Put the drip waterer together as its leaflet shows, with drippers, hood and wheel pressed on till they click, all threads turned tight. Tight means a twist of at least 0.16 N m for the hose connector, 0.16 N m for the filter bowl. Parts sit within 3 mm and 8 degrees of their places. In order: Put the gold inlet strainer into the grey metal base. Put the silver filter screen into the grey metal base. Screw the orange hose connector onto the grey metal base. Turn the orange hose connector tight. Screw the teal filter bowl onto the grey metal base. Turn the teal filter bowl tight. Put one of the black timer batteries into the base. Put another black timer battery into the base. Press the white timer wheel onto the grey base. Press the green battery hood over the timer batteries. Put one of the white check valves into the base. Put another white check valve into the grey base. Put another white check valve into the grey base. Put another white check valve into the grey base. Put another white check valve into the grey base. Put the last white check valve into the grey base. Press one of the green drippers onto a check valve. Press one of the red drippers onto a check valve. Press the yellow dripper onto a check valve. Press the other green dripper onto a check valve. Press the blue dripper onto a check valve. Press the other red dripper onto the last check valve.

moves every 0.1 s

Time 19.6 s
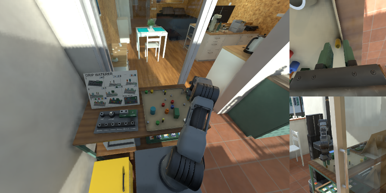C547 R602666398500600500600500506026e567580329 E493547

R500510500
R500507500
hold
hold
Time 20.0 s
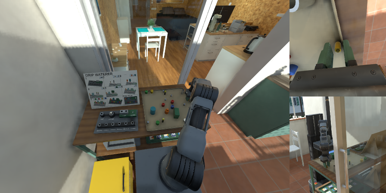C547 R602669398500600500600500506026e568581330 E493547

hold
hold
hold
R500500500500500500474
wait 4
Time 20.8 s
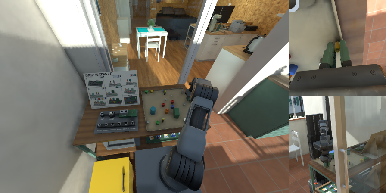C547 R602669398500600500600500506014e568581330 E493547

hold
R500494500
R499484500
R488477497
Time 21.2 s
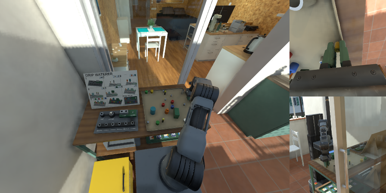C547 R602666398500600500600500506012e567579329 E493547

R470476493
R453479490
R442484488
R436489486
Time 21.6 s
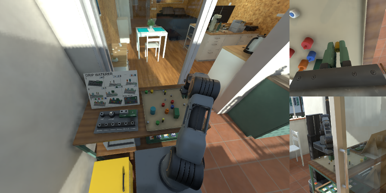C547 R587657395500600500600500506012e557566324 E493547

R433492485
R432494485
R432495485
R433496486
